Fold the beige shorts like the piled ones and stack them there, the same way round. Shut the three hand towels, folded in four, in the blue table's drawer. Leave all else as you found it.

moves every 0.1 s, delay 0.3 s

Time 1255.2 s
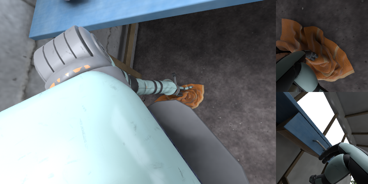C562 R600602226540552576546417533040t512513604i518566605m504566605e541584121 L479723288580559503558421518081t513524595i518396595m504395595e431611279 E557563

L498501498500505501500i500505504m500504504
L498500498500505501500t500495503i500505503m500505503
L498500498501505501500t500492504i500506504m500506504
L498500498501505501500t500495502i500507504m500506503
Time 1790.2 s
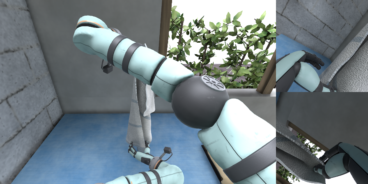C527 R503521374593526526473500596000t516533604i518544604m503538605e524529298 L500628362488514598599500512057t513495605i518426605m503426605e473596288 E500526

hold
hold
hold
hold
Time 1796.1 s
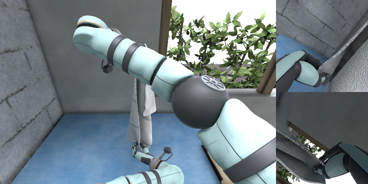C527 R503521374593526526473500596000t516533604i518544605m503538605e524529298 L500628362488514598599500512000t515463602i518455605m508454604e473596288 E500526

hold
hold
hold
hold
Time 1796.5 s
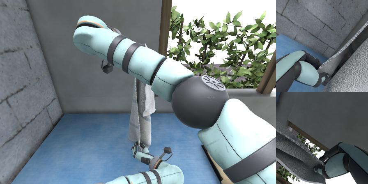C527 R503521374593526526473500596000t516533604i518544605m503538605e524529298 L500628362488514598599500512000t515463602i518455605m508454604e473596288 E500526

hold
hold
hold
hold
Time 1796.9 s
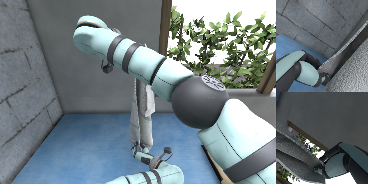C527 R503521374593526526473500596000t516533604i518544605m503538605e524529298 L500628362488514598599500512000t515463602i518455605m508454604e473596288 E500526

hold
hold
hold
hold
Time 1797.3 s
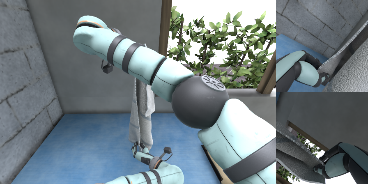C527 R503521374593526526473500596000t516533604i518544605m503538605e524529298 L500628362488514598599500512000t515463602i518455605m508454604e473596288 E500526

R501499497 L497497497501500500500
R502500495501499502500 L493497495502501500500
R503501494502499504500 L490497493504502500500
R504502493502499505500 L487496491504503500500
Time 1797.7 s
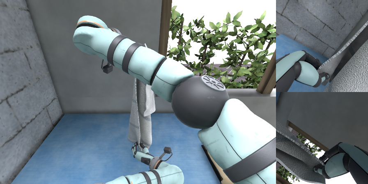C527 R503521374593526526473500596000t516533604i518544605m503538605e524529298 L500628362488514598599500512000t515463602i518455605m508454604e473596288 E500526

R504502493502499505500 L486495490504503500500e475499513
R504502492502499505500 L486496491505502500500e480496511
R504502492502499505500 L487496491505502501500e482497508
R504502492503498505500 L487496491504502501500e481501505
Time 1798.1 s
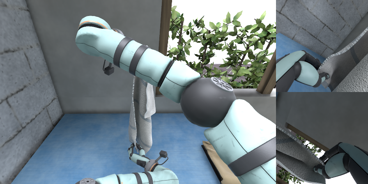C527 R504522372590532529471495595000t516533604i518544605m503538605e531531302 L495627359492508599600499508000t515463602i518455605m508453604e461597293 E500526

R505502492503499505500 L487496491504502500500e480505502
R504502492502499505500 L487496490504502500500e479510497
R504502493502499504500 L486495490505502500500e477516492
R504502493502499505500 L486495490505503500500e477518490
